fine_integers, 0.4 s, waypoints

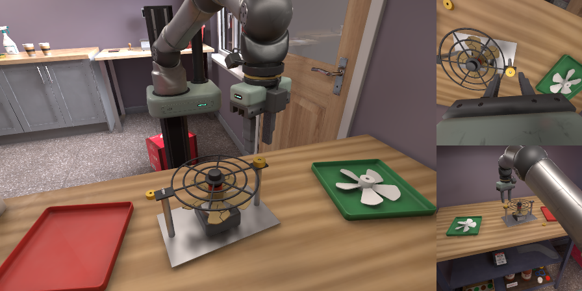R 708 117 1027, 0 0 -100, -39 92 1, 40. Base. Camera 1082 -63 1258, -84 22 -50, 27 96 -3
70770,11724,102667,6174,-30781,-81,4008,0,0,0

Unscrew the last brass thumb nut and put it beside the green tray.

70957,12062,98691,6225,-30774,7,4008,2,-1,0
